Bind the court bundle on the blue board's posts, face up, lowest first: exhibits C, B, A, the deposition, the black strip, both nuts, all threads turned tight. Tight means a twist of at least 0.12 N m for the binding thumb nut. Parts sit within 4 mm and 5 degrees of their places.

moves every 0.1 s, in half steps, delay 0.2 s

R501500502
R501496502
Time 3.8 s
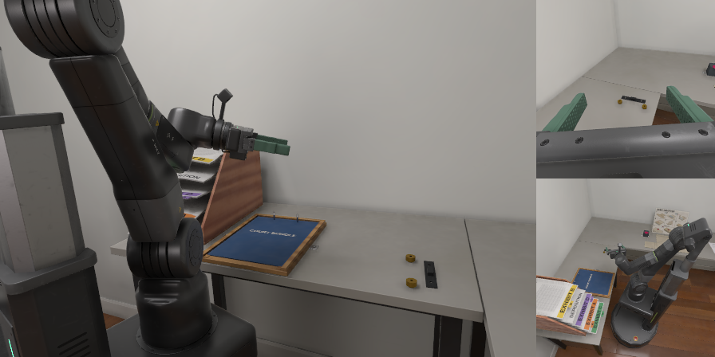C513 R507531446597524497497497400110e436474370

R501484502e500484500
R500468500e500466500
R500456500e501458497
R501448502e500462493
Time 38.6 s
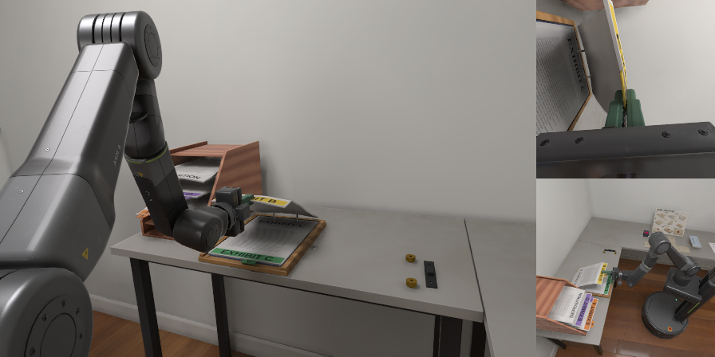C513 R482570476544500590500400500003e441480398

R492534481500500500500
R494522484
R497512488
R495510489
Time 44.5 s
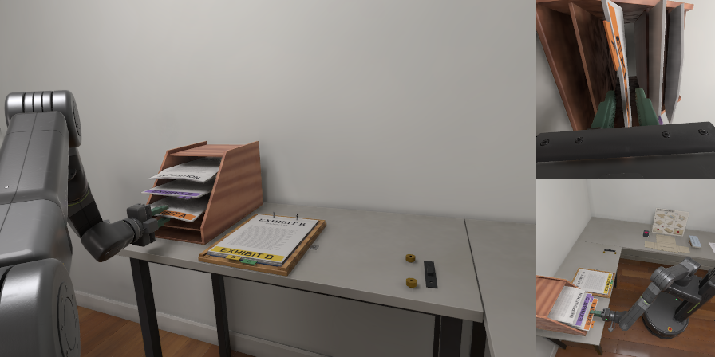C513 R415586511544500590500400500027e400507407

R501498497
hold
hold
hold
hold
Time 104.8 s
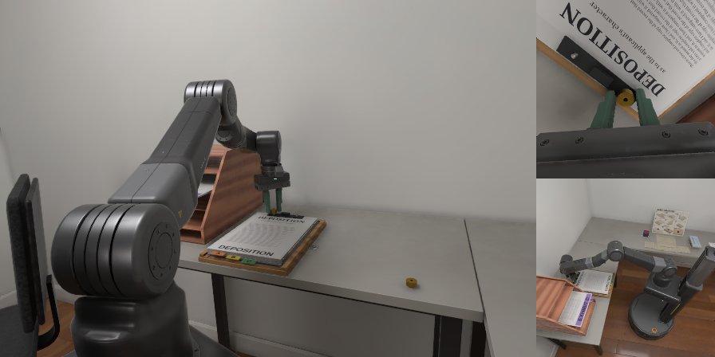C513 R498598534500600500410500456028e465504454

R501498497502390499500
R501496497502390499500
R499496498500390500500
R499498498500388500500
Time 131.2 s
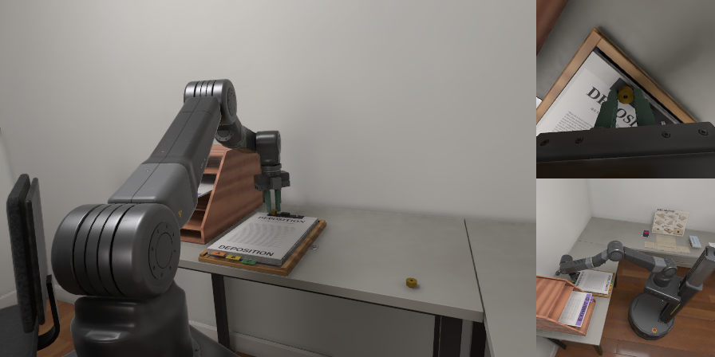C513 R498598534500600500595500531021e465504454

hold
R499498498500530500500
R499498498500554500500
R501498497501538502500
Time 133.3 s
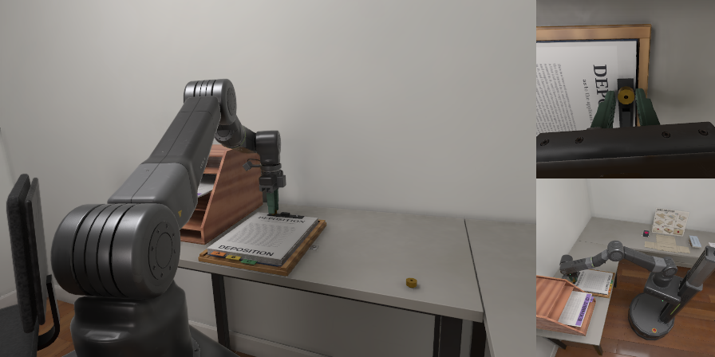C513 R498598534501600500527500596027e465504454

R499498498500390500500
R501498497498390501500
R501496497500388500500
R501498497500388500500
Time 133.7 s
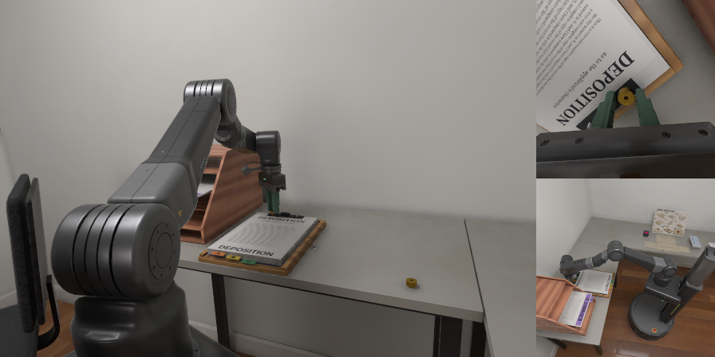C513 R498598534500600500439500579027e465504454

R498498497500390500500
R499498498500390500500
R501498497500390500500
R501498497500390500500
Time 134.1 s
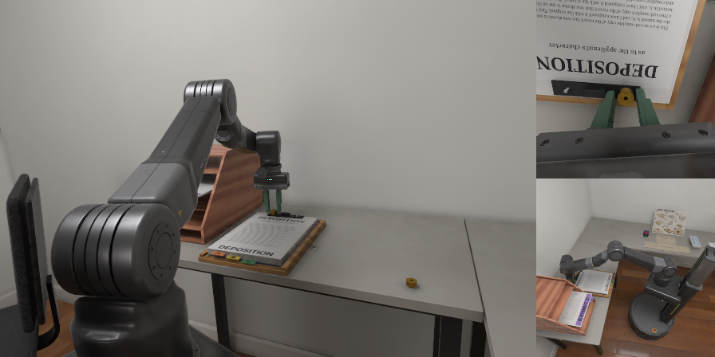C513 R498598534500600500402500518027e465504454

R501498497500390500500
R501496497500390500500
R501498497500390500500
R501498497500390500500
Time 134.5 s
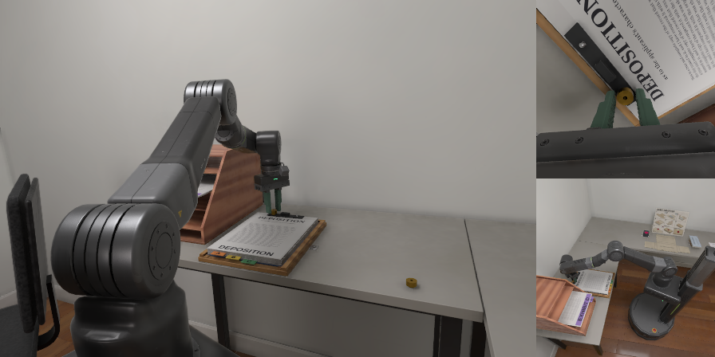C513 R498598534500600500427500431027e465504454

R501498497500390500500
R499498498500390500500
R499498498502390499500
R501498497502390499500
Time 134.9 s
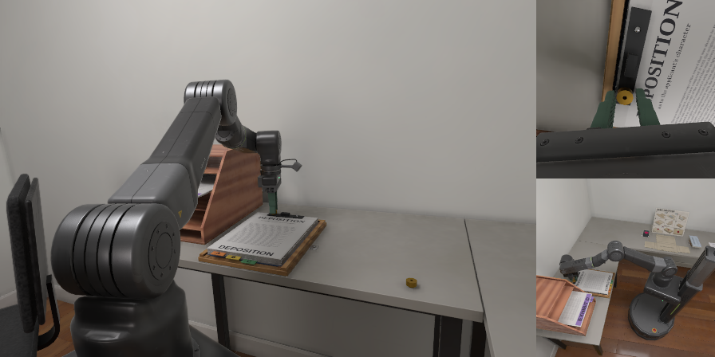C513 R498598534500600499492499400027e465504454

R501496497500388500500
R501498497500388500500
R501498497500398500491
R501496497500436500500
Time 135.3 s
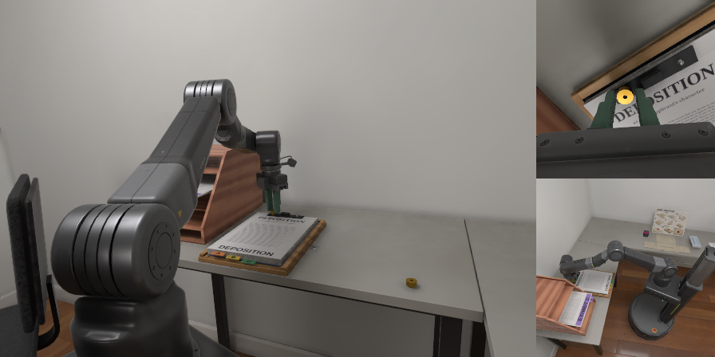C513 R498598534500600500569500427027e465504454

R499496498500476500500
hold
hold
hold
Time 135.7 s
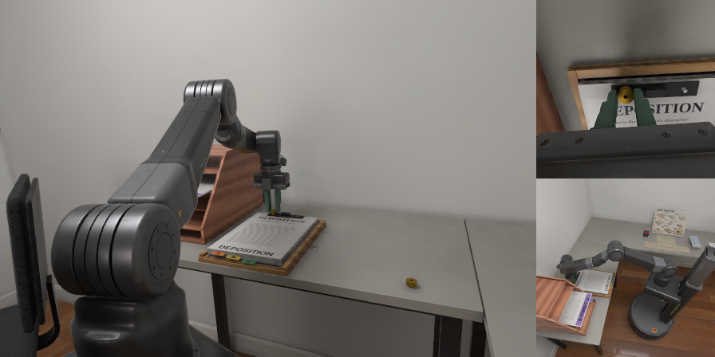C513 R498598534500600500591500459022e465504454

R499498496500500500496
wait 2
R501498497500544500500
R501498497500588500500
R501498497500604500500
R501498497500606500500
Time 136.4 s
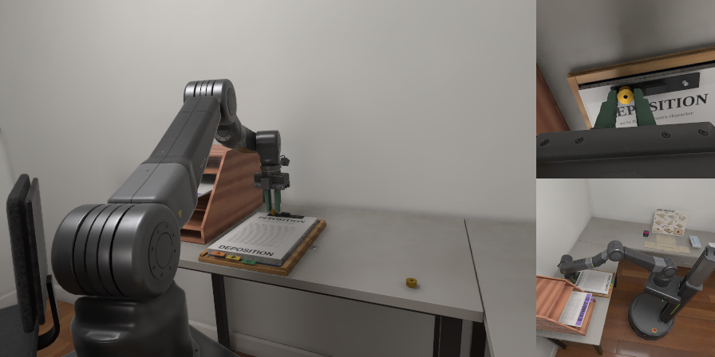C513 R498598534500600500580500440022e465504454

R499498496500608500500
R499498496500608500500
R499498496501606502500
R499498496503606501500
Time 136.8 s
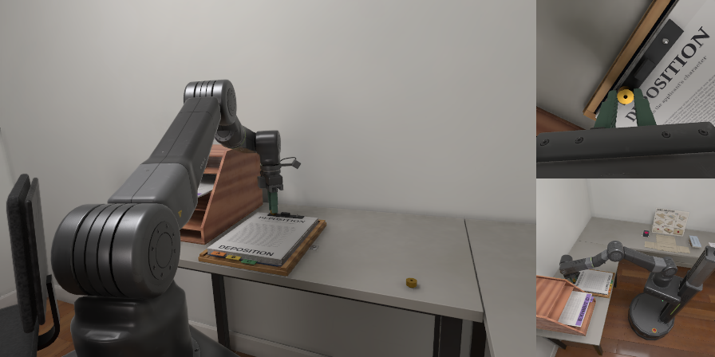C513 R498598534500600500514500401022e465504454

R499498496500608500500
R501498494500608500500
R501498494500606500500
R501498494500608500500
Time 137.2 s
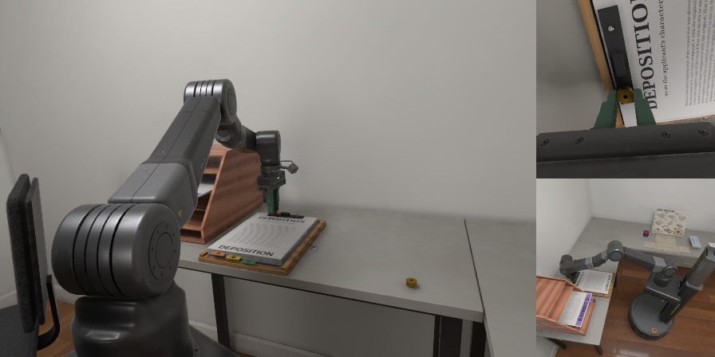C513 R498598534500600500431500427022e465504454

R500498493500608500500
R498498494498608501500
R498498494498608501500
R499498496500608500500
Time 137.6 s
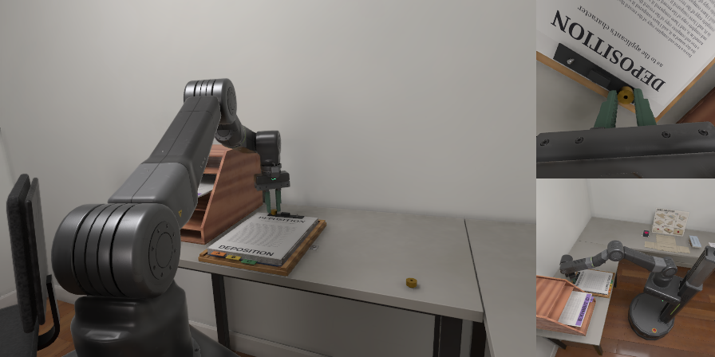C513 R498598534500600500400500498022e465504454

R499498496500608500505
R499498498501610502500
R502498499500610500500
R501498497500610500500
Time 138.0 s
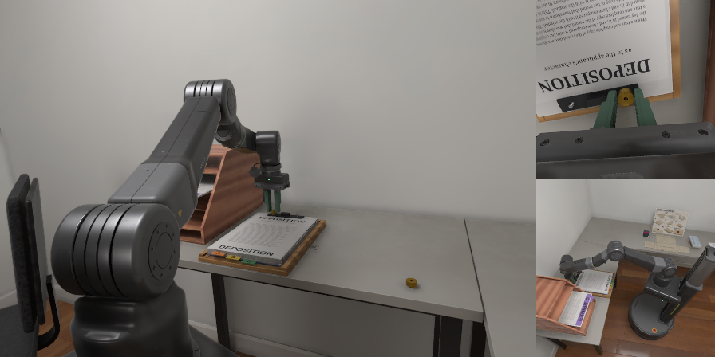C513 R498598534500600500422500563022e465504454

R501498497502610499500
R501498497502608499500
R502498496500610500500
R502498496500612500500
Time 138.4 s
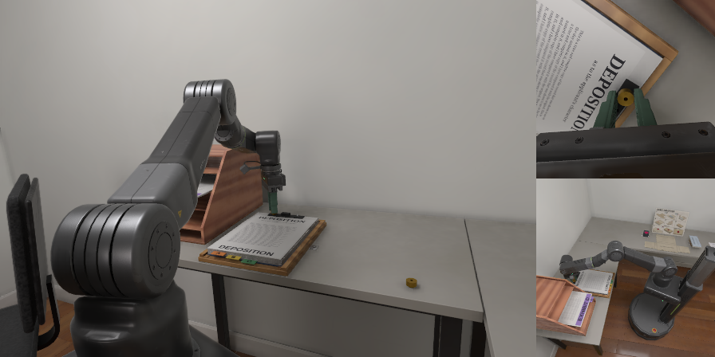C513 R498598534500600500490500599023e465504454

R503498493500610500500
R500498493500610500500
R502498492500610500500
R500498493500604500500
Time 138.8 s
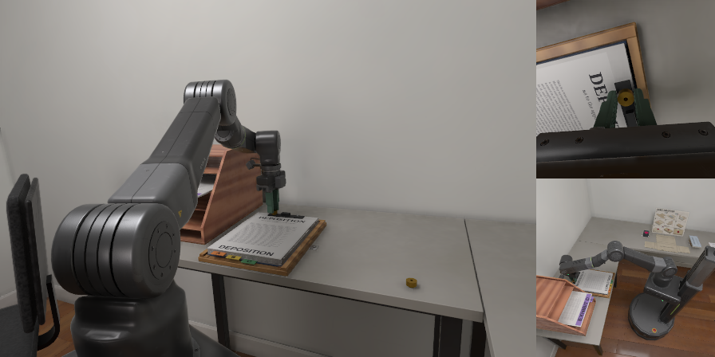C513 R498598534500600500564500577022e465504454

R500498493498566501500
R498498494500526500500
R497498495500508500500
hold
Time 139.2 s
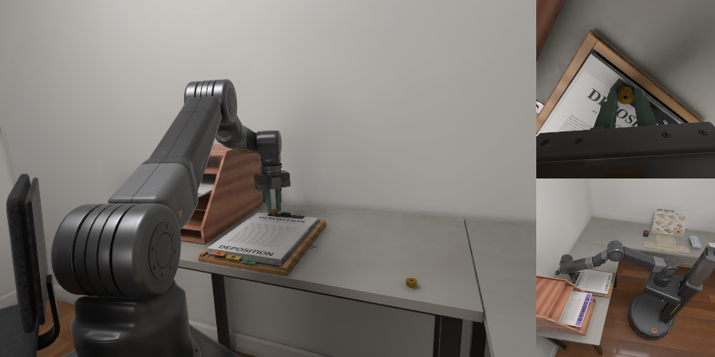C513 R498598534500600500596499529022e465504454

R497498495498508501500
R498498497498532501500
R498498497500552500500
R498498494500540500500
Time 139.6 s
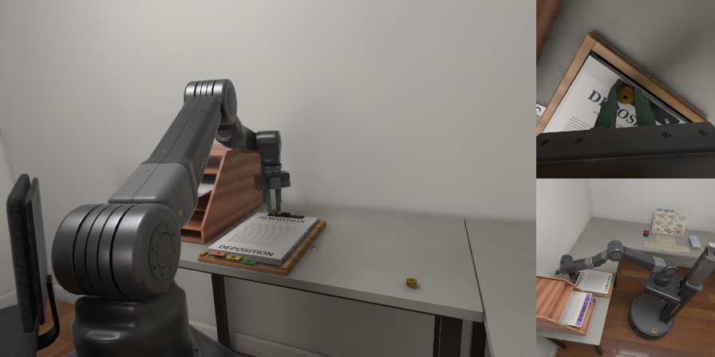C513 R498598534500600500598500520022e465504454

R498498494500518500500
hold
hold
R498498497498502501510
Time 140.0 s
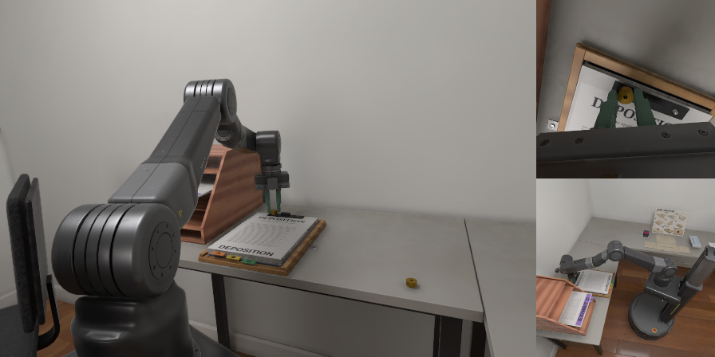C513 R498598534501600500600499503022e465504454

R498498497498502501507
hold
hold
hold
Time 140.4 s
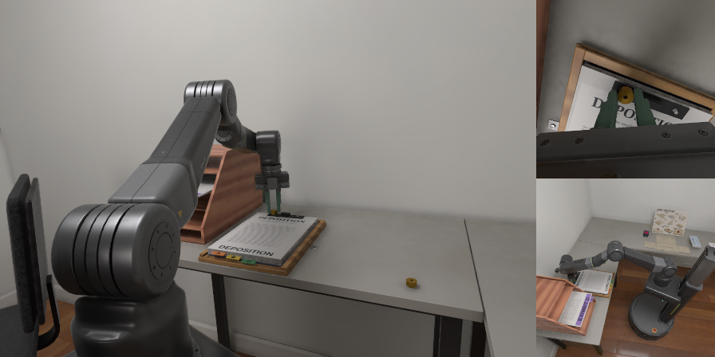C513 R498598534501600500600499502022e465504454

hold
R501494497
R501474494
R505454489502496499511
R523454463502480499500
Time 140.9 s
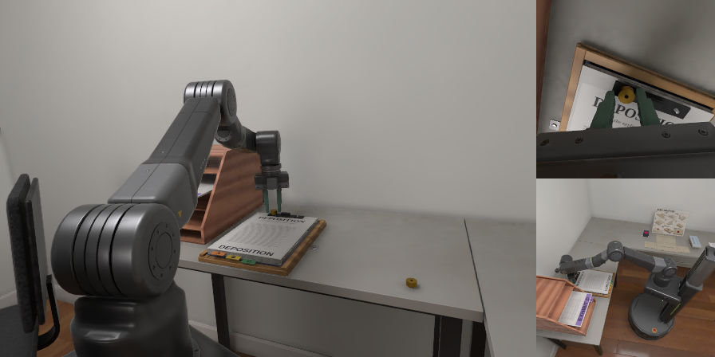C513 R498597534500600499600500502029e465503454

R544466432500464500500
R556482415499454503500
R558494411500450500500
R559498408500450500500
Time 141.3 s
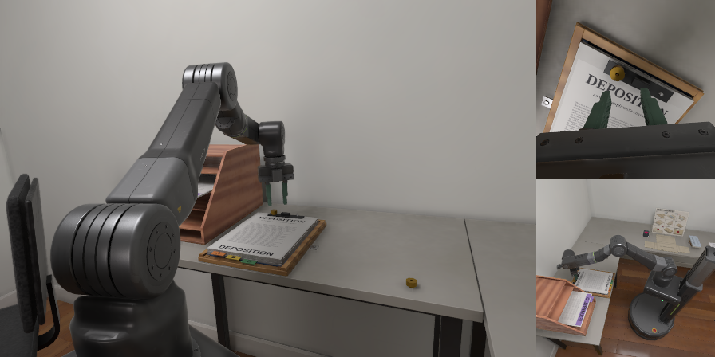C513 R505589524500600500598500520040e469491446

R558498406500450500500
R561498407500452500500
R559498408500452500500
R559498408497450499500
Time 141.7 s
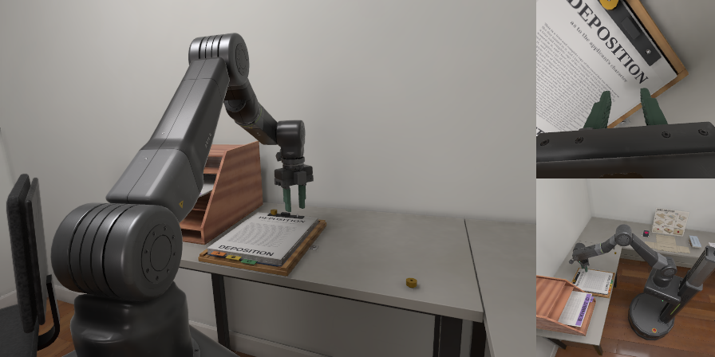C513 R518589504500600501583500555040e476480436

R561498407499450498500
R560500410500450500500
R559502408500450500500
R560508410500450500500
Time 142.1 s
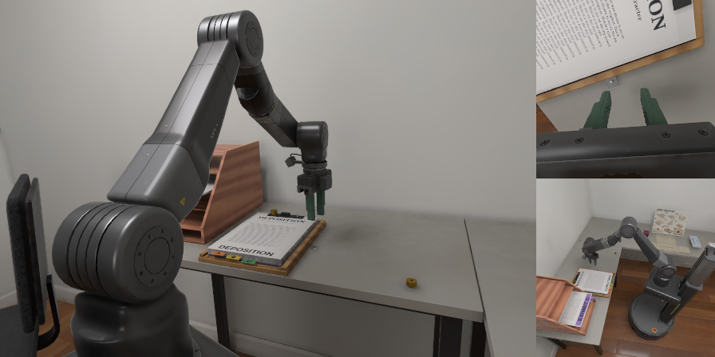C513 R529589487500600500561500579040e482475429

R560512410499450498500
R558514411499450498500
R557512409500450500500
R557514409498452501500
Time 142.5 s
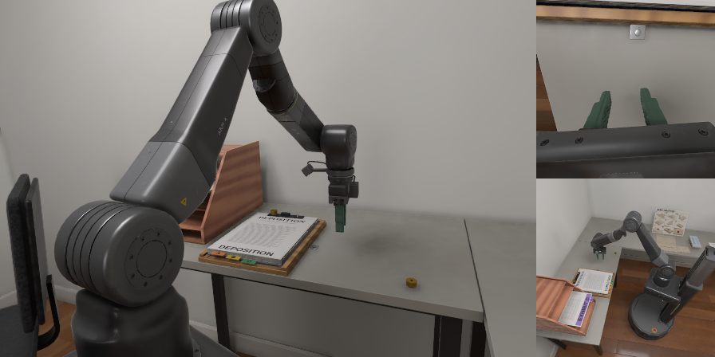C513 R544591465500600501523499597040e492471418

R558514411499452498500
R558514411499450498500
R558512411499450498500
R555514413500452500500
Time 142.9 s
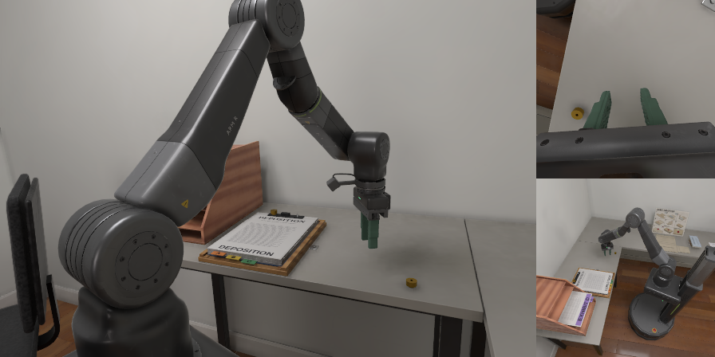C513 R555594448500600500491500600040e499471412

R551514418500456500500
R539510436499464498500
R526506456499476498500
R513502479499488498500
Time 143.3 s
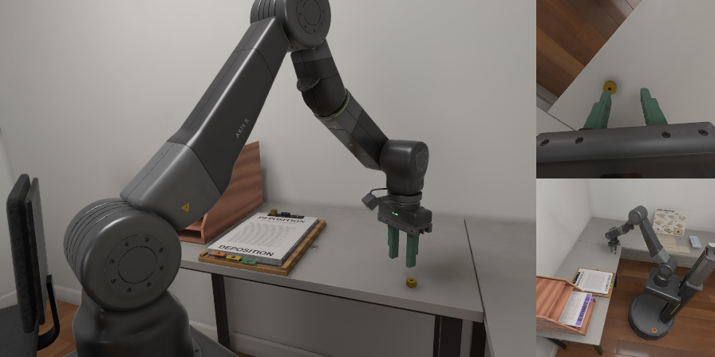C513 R569598427500600501453499588040e509473402

hold
hold
R497498499
hold
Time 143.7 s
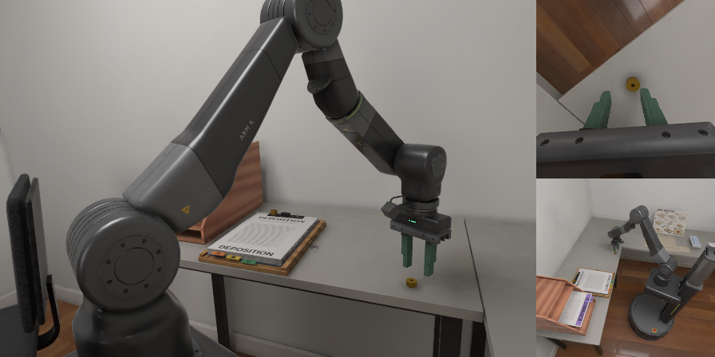C513 R572598423500600500446500584040e511473401

hold
R497498502
hold
hold
hold
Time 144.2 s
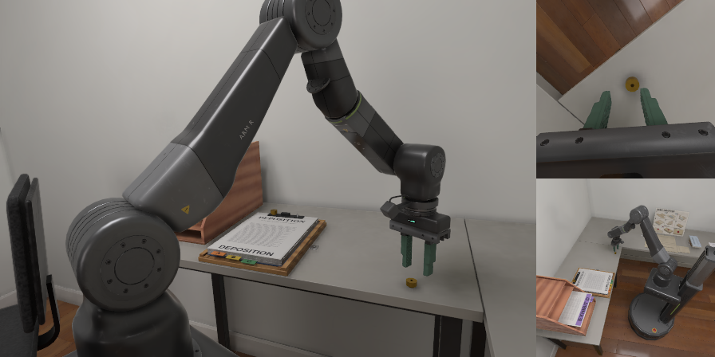C513 R572598423501600500446500584040e510473401

R490518507
R487538513
R489544509
R495536503500500500500
R497520499
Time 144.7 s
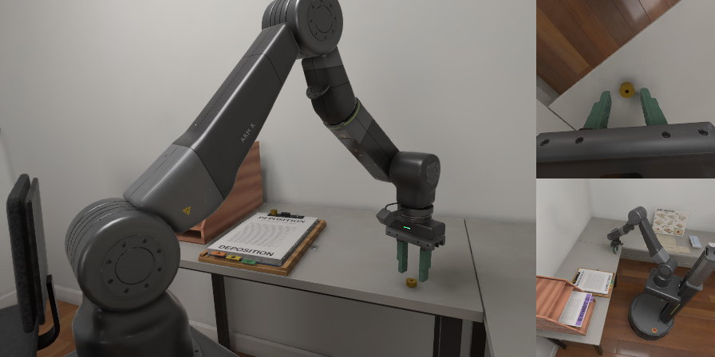C513 R570605425500600500446500584040e512477404

hold
hold
R499498498500500500479
hold
hold
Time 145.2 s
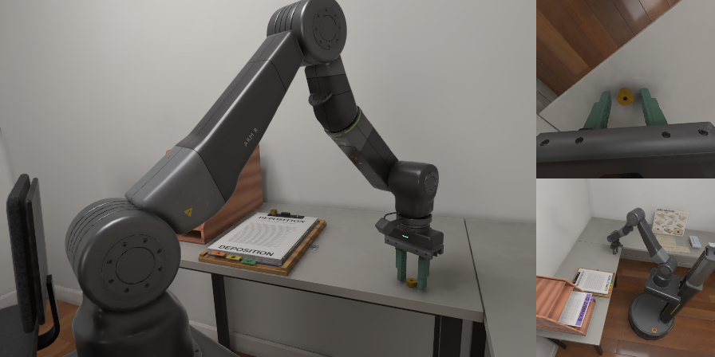C513 R570608425500600500446500584040e513478405

hold
hold
hold
hold
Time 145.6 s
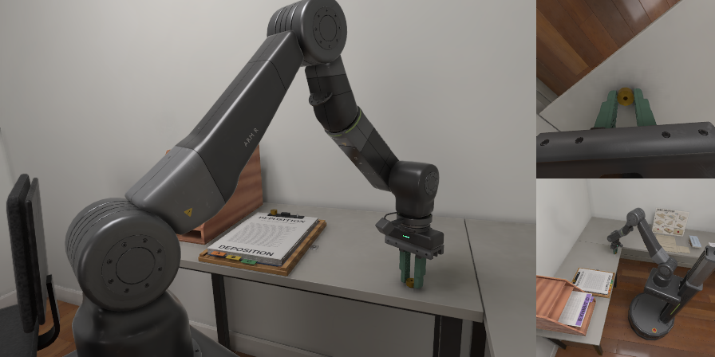C513 R570608425500600500446500584021e513478405

R497500499500500500496
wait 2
R496476505500494500500
R492452513500486500500
R483430525500474500500
R475424538500460500500
R466444554500440500500
R459474565500426500500
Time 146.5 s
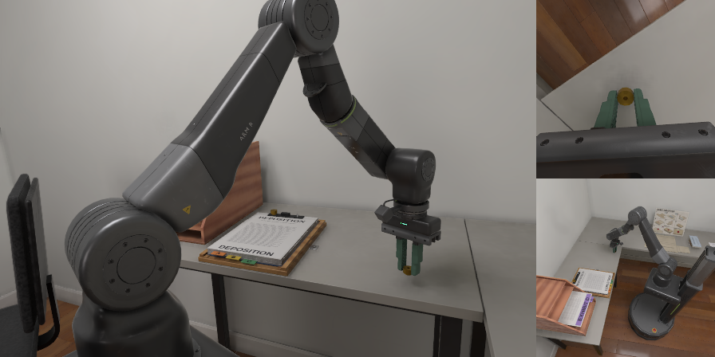C513 R568599428500600500437500578021e509473404

R458494571500422500500
R459498573500422500500
R458498574500422500500
R457500572500420500500
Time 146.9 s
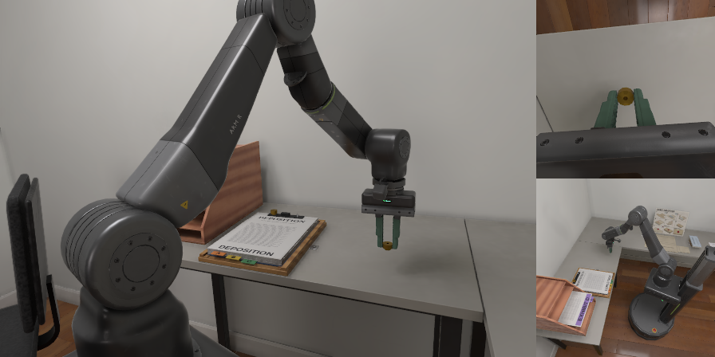C513 R559592444500600500405500530021e499470410

R456500570500420500500
R458498571501420502500
R458498571501422502500
R458500571502422499500
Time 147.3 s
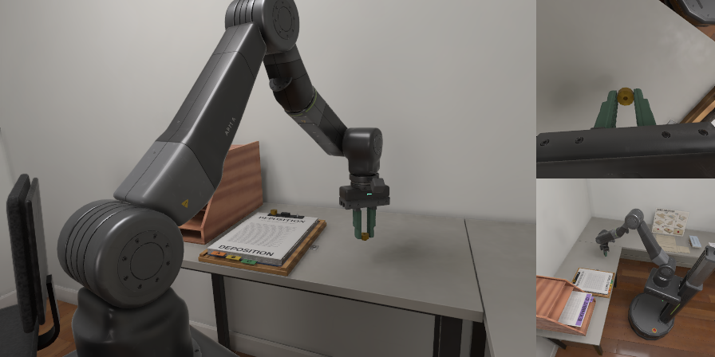C513 R551592458500600499403500477021e495472416

R457500572502420499500
R457498572500420500500
R458498571500420500500
R458500571501422502500
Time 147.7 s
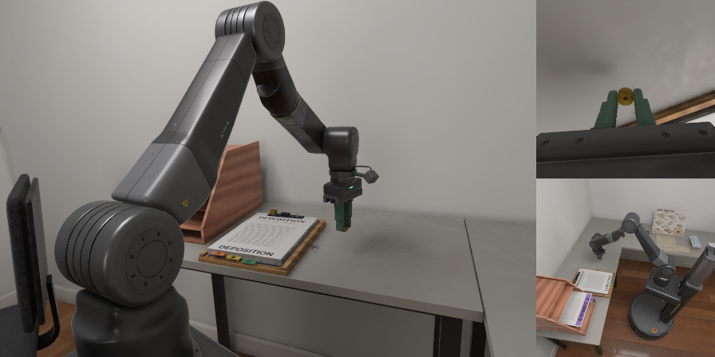C513 R542592474500600500433500426021e490475424

R458498571501422502500
R458500571500420500500
R458498571502420499500
R457500569503420501500
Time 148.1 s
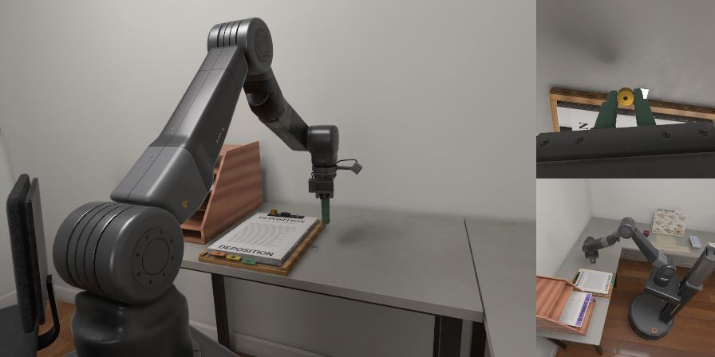C513 R533592490500600499486499401021e484480432

R457502569501420502500
R458506571500422500500
R462506569500424500500
R463504563500430500500
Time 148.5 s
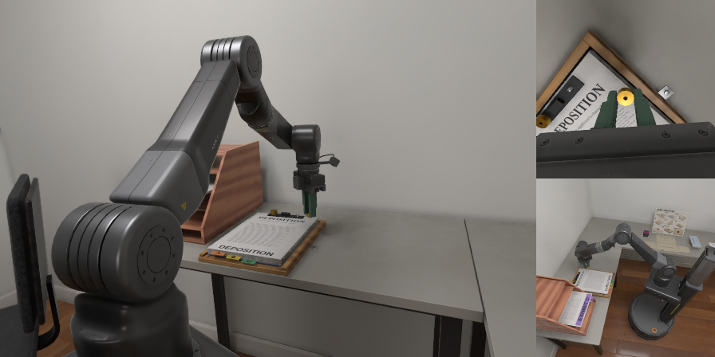C513 R522593508500600499552500415021e478489442

R472502548503446501500
R479502530503462501500
R492500513500480500500
R497498502500494500500
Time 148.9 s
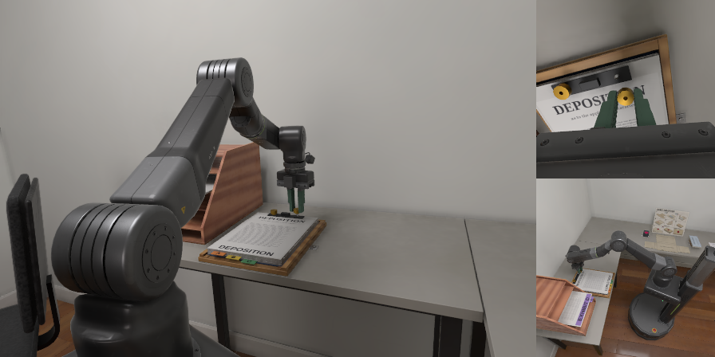C513 R516594520500600500583499445021e475495447

hold
hold
hold
hold
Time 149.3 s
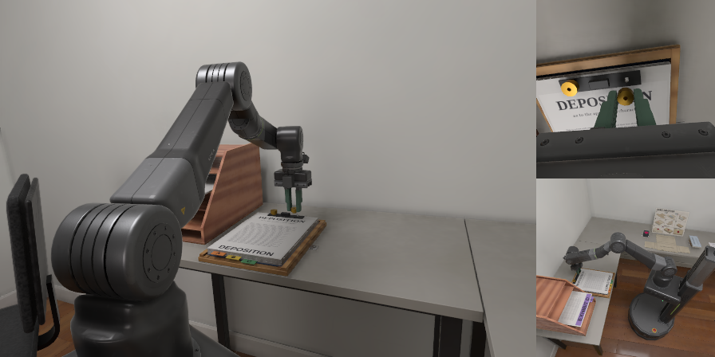C513 R515594522500600500588500452021e474496448

R501498497
R502498496
hold
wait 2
R508502509
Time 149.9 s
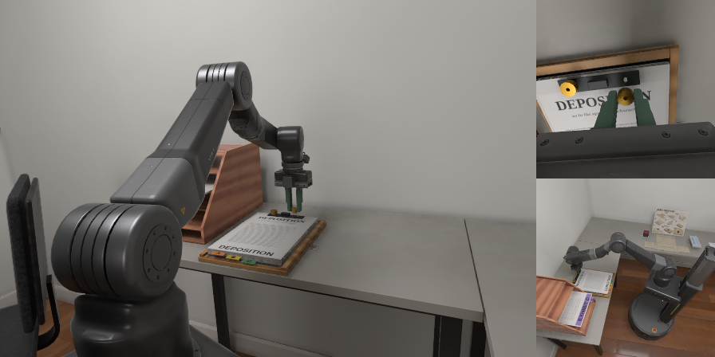C513 R515594521500600500588500452021e474496448

R514506517
R512512514
R503512505
R500510500
R501510497
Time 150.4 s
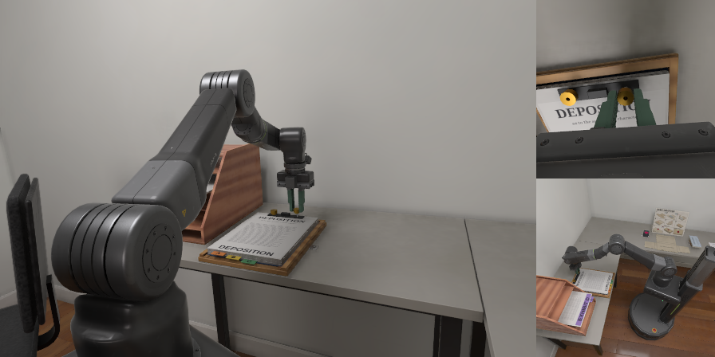C513 R517596525500600500588500452021e476501450

R501506497
hold
hold
R501502497500546500500
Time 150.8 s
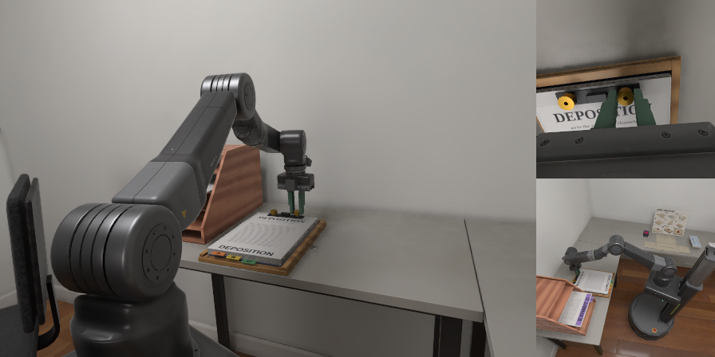C513 R517598525500600500588500452021e476502450

R501502497500594500500
R501502497500610500500
R501502497500610500500
R501502497500612500500
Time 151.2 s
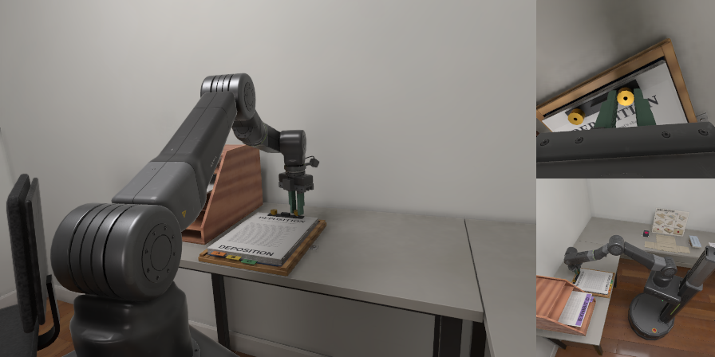C513 R517598525500600500551500414021e476502450

R501502497500612500500
R501502497500612500500
R501502497500612500500
R501502497500612500500
